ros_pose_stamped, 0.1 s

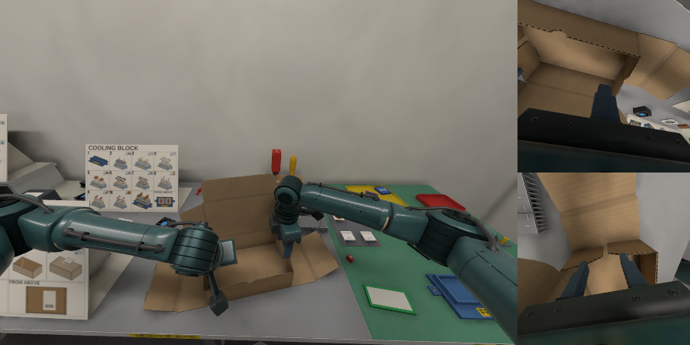R 467 -73 85, 1 -1 -100, -98 -21 -1, 52. L 391 112 124, 48 5 -87, -20 98 -6, 0. Base. Camera 119 1 546, 86 1 -50, 1 -100 0
right_pose: {position: {x: 0.4670, y: -0.0727, z: 0.0854}, orientation: {x: -0.779, y: 0.627, z: -0.008, w: 0.001}}
right_gripper: {position: 0.0523}
left_pose: {position: {x: 0.3911, y: 0.1118, z: 0.1240}, orientation: {x: -0.105, y: 0.963, z: -0.002, w: 0.250}}
left_gripper: {position: 0.0000}
base: {forward: 0.0000, left: 0.0000, turn_left: 0.000}

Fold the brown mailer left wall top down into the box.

right_pose: {position: {x: 0.4633, y: -0.0737, z: 0.0724}, orientation: {x: -0.779, y: 0.627, z: -0.005, w: -0.003}}
right_gripper: {position: 0.0540}
left_pose: {position: {x: 0.3950, y: 0.1660, z: 0.1214}, orientation: {x: -0.106, y: 0.962, z: -0.006, w: 0.250}}
base: {forward: -0.0002, left: 0.0000, turn_left: 0.000}
